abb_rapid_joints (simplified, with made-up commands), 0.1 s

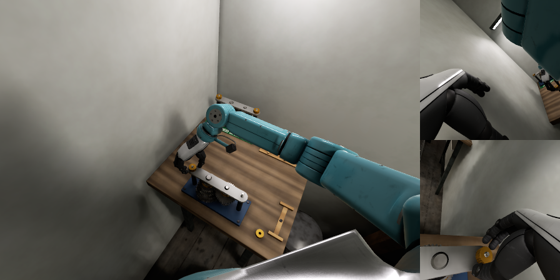R joints 47 19 -56 69 78 -68 -62, 462 -61 136, 0 0 -100, -4 100 0, 36, tips 15 20 125, 24 71 125, 6 71 126. L joints -29 25 110 144 134 -98 -19, 129 362 487, 49 -23 -84, -73 42 -54, 96, tips 15 12 123, 21 -106 124, 4 -106 125. Torso joints 496. Base. Head -16 50. Camera 96 -21 709, 62 -18 -76, -27 -96 0
T_ROB_R: MoveAbsJ [47.1,19.1,-55.9,68.5,78.4,-67.7,-61.9], v10, fine, tool0;
T_ROB_R: g_MoveTo 36.0;
T_ROB_R: Set_thumb [15.4,19.5,124.8];
T_ROB_R: Set_index [24.1,70.5,125.3];
T_ROB_R: Set_middle [6.4,70.5,125.5];
T_ROB_L: MoveAbsJ [-29.1,25.0,110.3,143.8,133.9,-97.6,-19.3], v10, fine, tool0;
T_ROB_L: g_MoveTo 96.0;
T_ROB_L: Set_thumb [15.1,12.0,123.1];
T_ROB_L: Set_index [21.2,-105.7,124.2];
T_ROB_L: Set_middle [4.1,-106.2,125.3];
Set_torso [495.6];
Set_base [0.0,0.0,0.0];
Set_head [-15.9,49.8];

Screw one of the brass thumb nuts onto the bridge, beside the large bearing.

T_ROB_R: MoveAbsJ [47.1,19.1,-55.8,68.4,78.4,-67.8,-61.9], v10, fine, tool0;
T_ROB_R: g_MoveTo 32.8;
T_ROB_R: Set_thumb [14.8,22.6,124.7];
T_ROB_R: Set_index [24.1,70.6,125.3];
T_ROB_R: Set_middle [6.4,70.6,125.5];
Set_base [0.2,0.2,0.0];
